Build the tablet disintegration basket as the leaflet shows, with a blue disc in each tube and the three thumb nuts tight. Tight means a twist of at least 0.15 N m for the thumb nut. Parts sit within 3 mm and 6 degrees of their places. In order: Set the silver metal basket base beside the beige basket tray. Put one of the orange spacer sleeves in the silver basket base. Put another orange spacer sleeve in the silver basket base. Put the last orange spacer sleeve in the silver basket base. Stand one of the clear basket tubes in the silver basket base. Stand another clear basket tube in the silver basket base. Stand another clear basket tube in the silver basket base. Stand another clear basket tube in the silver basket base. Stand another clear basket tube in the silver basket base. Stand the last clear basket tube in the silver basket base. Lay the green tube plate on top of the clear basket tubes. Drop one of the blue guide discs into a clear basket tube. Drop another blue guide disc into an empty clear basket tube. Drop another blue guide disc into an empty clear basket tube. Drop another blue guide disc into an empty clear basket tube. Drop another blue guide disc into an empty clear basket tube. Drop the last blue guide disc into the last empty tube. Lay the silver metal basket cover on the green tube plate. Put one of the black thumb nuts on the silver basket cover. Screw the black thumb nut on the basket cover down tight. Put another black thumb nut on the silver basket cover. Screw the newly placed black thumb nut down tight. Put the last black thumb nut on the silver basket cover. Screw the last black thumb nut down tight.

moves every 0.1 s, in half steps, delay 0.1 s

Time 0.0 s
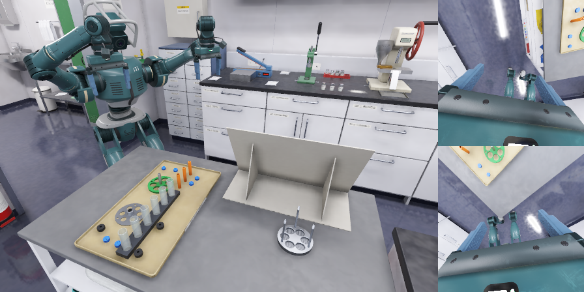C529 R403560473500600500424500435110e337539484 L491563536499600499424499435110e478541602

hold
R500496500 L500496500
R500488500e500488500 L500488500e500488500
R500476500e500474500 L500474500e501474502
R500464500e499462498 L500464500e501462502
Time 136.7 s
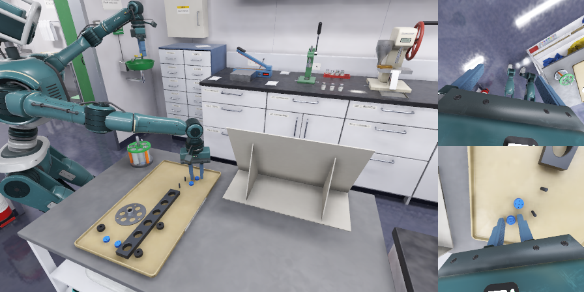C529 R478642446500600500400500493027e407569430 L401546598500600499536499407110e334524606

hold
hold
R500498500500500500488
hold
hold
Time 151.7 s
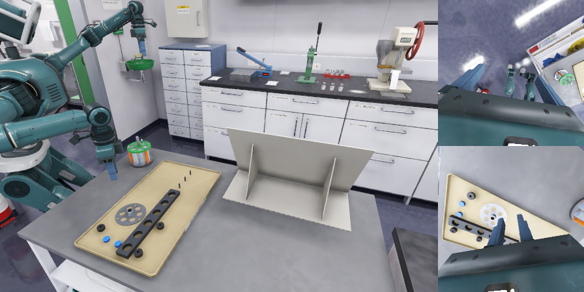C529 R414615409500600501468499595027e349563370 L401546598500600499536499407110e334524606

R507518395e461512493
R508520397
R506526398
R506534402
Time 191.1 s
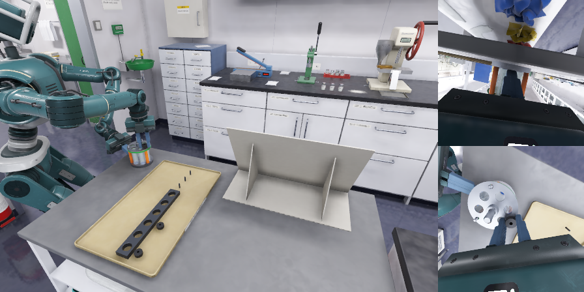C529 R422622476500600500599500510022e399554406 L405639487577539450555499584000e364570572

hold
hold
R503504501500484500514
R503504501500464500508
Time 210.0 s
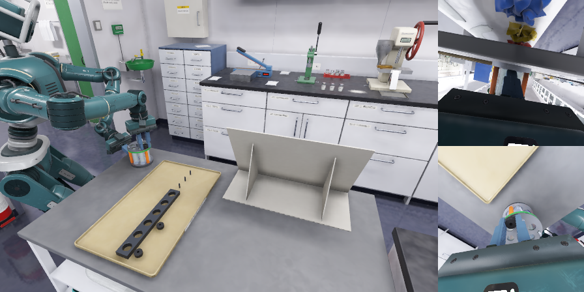C529 R422623476500600499414500449021e399555406 L405639487577539450555499584000e364570572

R503502501500606500500e499498498
R503502501500606500500
R503502501500606500500
R503502501500606500500e499498503
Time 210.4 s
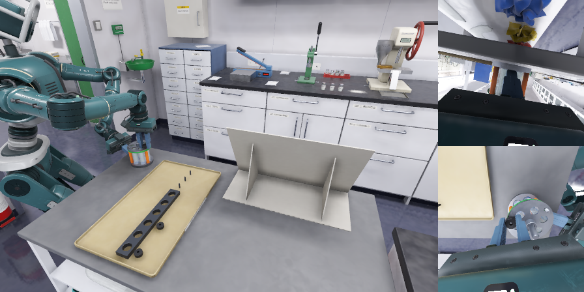C529 R422623476500600500406500534021e399556406 L405639487577539450555499584000e364570572

R503502501500604500500
R503502501500604500500
R503502501500606500500
R503502501500606500500
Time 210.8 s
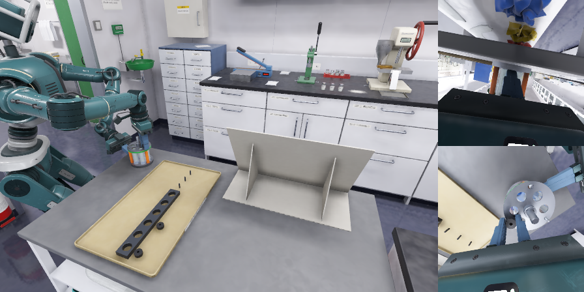C529 R422623476500600500457500590021e399556406 L405639487577539450555499584000e364570572

R503502501500606500500e500498500
R503502501500606500500
R503502501500606500500
R504502500500606500500
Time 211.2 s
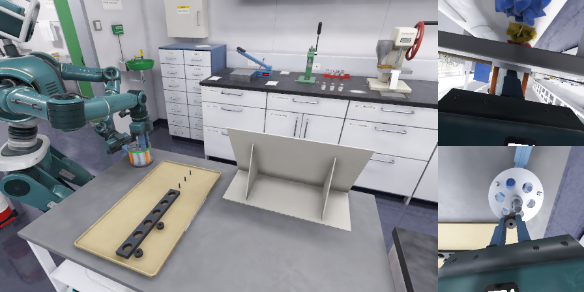C529 R422623476500600500524500597021e398556406 L405639487577539450555499584000e364570572

R504502500498604501500e503498501
R503502501498604501500
R503502501500606500500
R503502501500598500500
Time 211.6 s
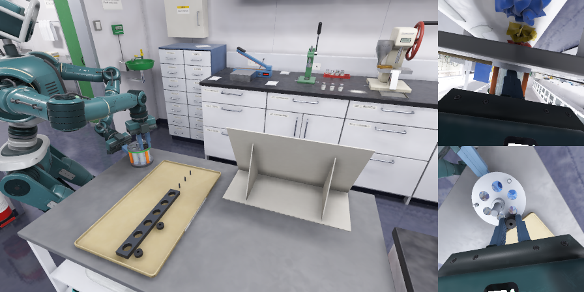C529 R422623476500600500585500553021e399556406 L405639487577539450555499584000e363570572

R503502501500562500500
R503502501500524500500
hold
hold
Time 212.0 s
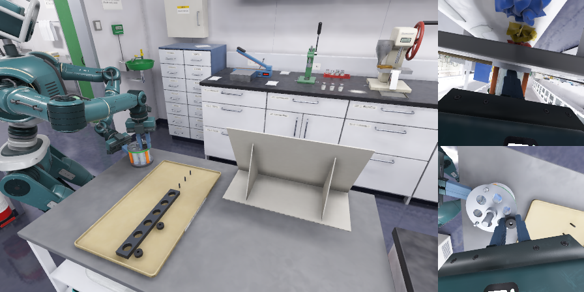C529 R422623476500600500600500508021e398557406 L405639487577539450555499584000e364570572

R503502501500484500515
R503502501500464500508e503494501
R502502499500434500500
R502502499500410500500
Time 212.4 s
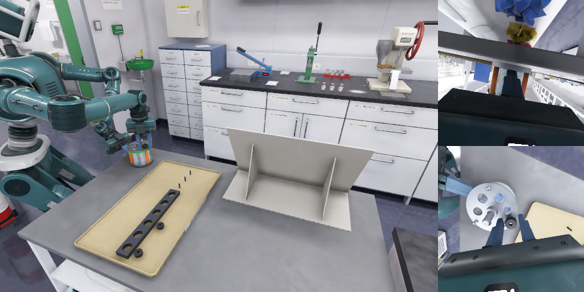C529 R422623476500600500597500526029e399556406 L405639487577539450555499584000e364570572

R502502499500398500500
R502502499500396500500e502496499
R502502499500394500500
R502500499500394500500
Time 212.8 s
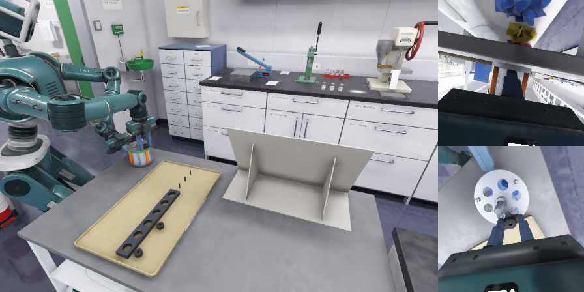C529 R422623476500600500553500585029e399556406 L405639487577539450555499584000e363570572

R502502499500394500500
R502502499500394500500
R503502501500396500500e501494502 Le501504497
R503502501500396500500
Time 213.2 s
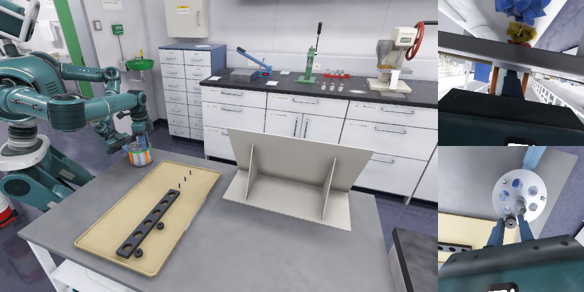C529 R422623476500600500487500599029e398556406 L405639487577539450555499584000e363570572

R503500501500394500500
R502502499500394500500
R502502499500394500500
R502502499498394501500e500496500
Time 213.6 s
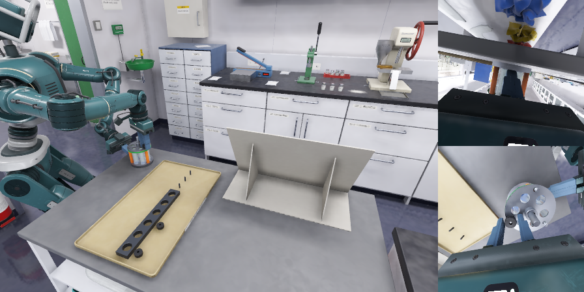C529 R422623476501600500421500562029e399556406 L405639487577539450555499584000e364570572

R502502499498396501500
R503502501501396502500
R502502499501394502500
R502502499500394500500e499496503
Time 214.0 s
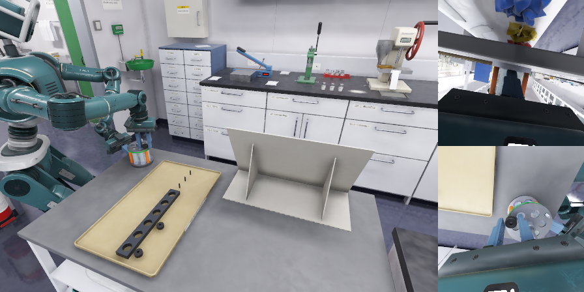C529 R422623476500600500401500489029e399556406 L405639487577539450555499584000e363570572

R502502499500394500500
R503502501500394500500
R503502501500396500500
R502502499500396500500e500496500
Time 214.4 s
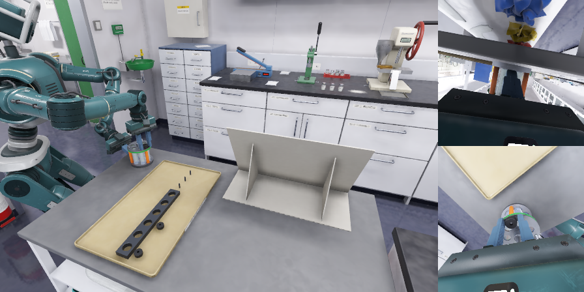C529 R422623476501600500445500416029e399556406 L405639487577539450555499584000e364570572

R502500499501394502500
R503502501501394502500
R503502501500394500500
R502502499500394500500e501494502 Le501504497
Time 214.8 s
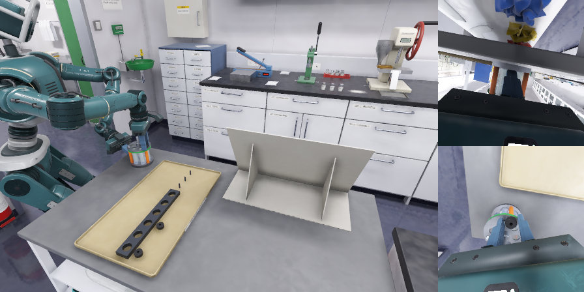C529 R422623476500600500520500402029e399555406 L405639487577539450555499584000e363570572

R502502499498396501500
R503502501500402500500
R503502501500438500500
R502502499500478500500
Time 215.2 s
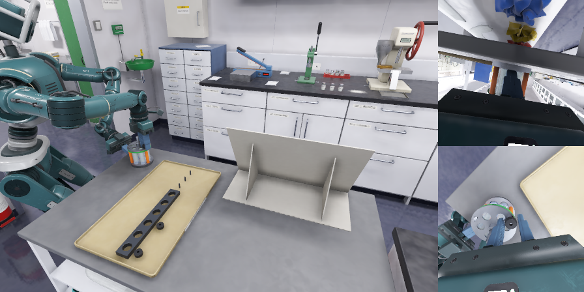C529 R422623476500600500576500435029e399555406 L405639487577539450555499584000e364570572

hold
R502502499500500500500
hold
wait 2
R502502499500516500482
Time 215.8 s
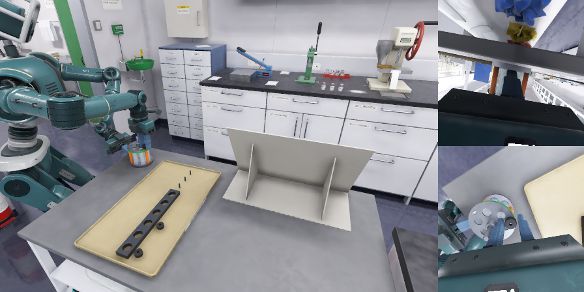C529 R422623476500600500582500443029e399555406 L405639487577539450555499584000e364570572

R502502499500534500500
R501502502500564500500
R503502501500590500500
R503502501500602500500e501496502
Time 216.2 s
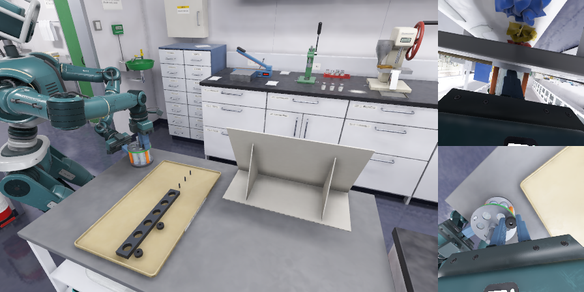C529 R422623476501600500565499424021e399555406 L405639487577539450555499584000e364570572

R503502501500606500500
R503502501500606500500
R503502501500606500500
R503502501500606500500e499500498
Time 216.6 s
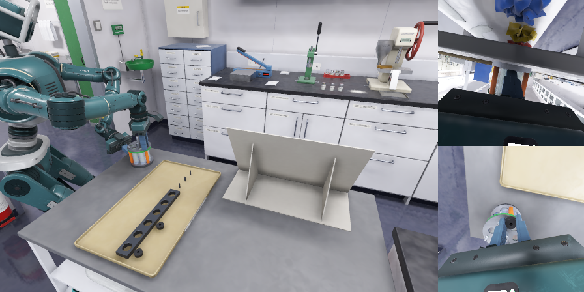C529 R422623476500600500494500400021e399555406 L405639487577539450555499584000e363570572

R503502501500604500500
R503502501500604500500
R503502501500606500500e499500498
R503502501500606500500
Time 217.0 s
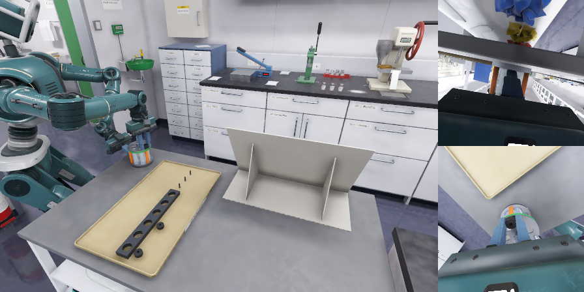C529 R422623476500600499426500433021e399556406 L405639487577539450555499584000e363570572

R503502501500604500500
R503502501500602500500e499498498
R503502501500594500500
R503502501500560500500
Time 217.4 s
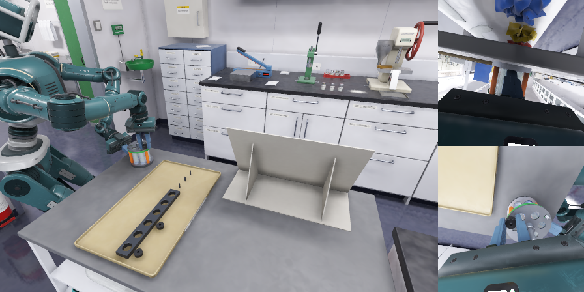C529 R422623476500600500401500513021e399555406 L405639487577539450555499584000e363570572

hold
hold
hold
R503502501500514500500
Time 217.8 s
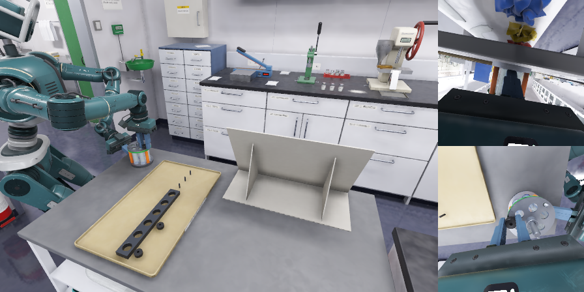C529 R422623476500600500405500530021e399556406 L405639487577539450555499584000e363570572

R503502501500528500500
R503502501500546500500
R503502501500556500500
R503502501500550500500
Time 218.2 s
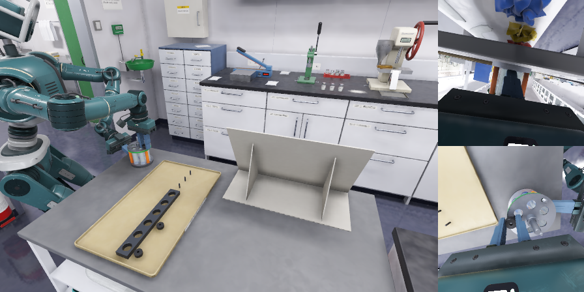C529 R422623476500600500412500548021e399556406 L405639487577539450555499584000e363570572

R503502501500534500500
R503502501500518500500e501494502 Le501504497
hold
hold
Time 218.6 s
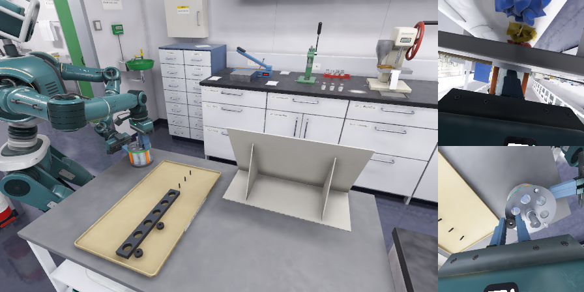C529 R422623476500600500428500569021e399556406 L405639487577539450555499584000e363570572

hold
R503502501500514500500
R503502501500530500500
R503502501500546500500
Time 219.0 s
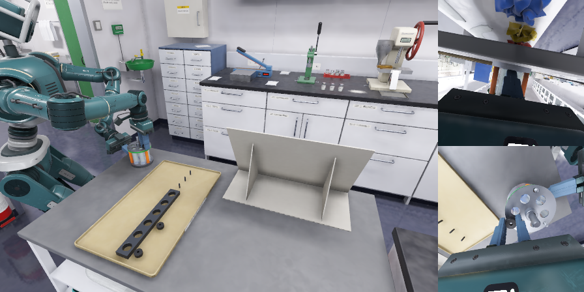C529 R422623476500600500431500572021e399555406 L405639487577539450555499584000e363570572

R503502501500556500500
R503502501500550500500
R503502501500536500500
R503502501500520500500
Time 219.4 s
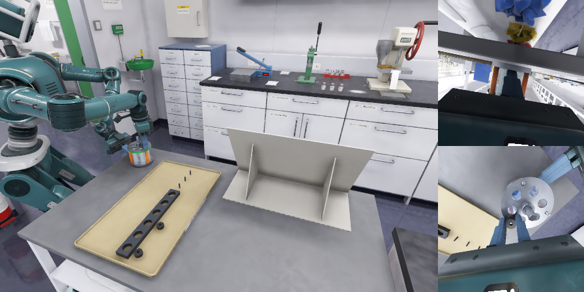C529 R422623476500600500461500592021e399556406 L405639487577539450555499584000e363570572

hold
hold
R503502501500504500514
R503502501500502500510
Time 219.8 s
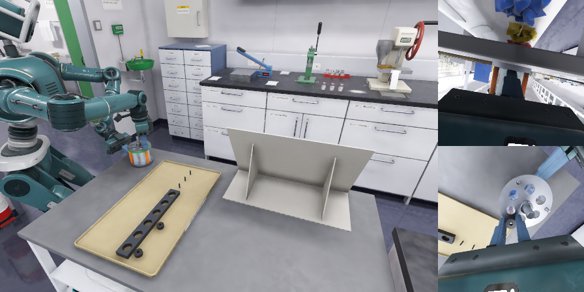C529 R422623476500600500466500594021e399556406 L405639487577539450555499584000e363570572

hold
hold
R502498499
R502486499
